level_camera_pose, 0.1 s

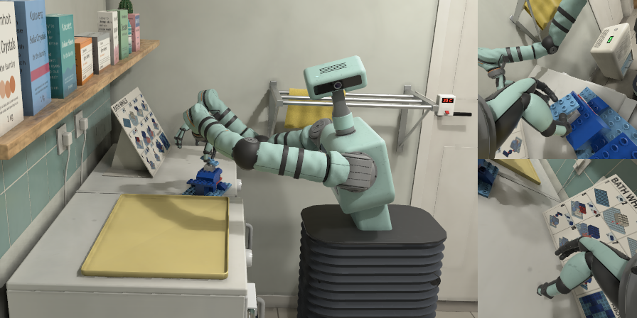R -183 601 2107, 1 100 0, -85 1 -53, 64, tips 13 1 104, 18 78 105, 3 78 105. L -80 574 1807, 0 100 -1, -30 0 -96, 17, tips 14 -19 91, 15 -58 92, 5 -38 53. Base. Camera 1527, 1 30 95, 100 -4 0
R454650777501600500415501447064t500500500i500500500m500500500 L480644702500600499470500404017t500500500i500500500m500500500 B500500500

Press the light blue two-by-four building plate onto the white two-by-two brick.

Rt499500500 L480644702504600501470503404002t500494497i501510496
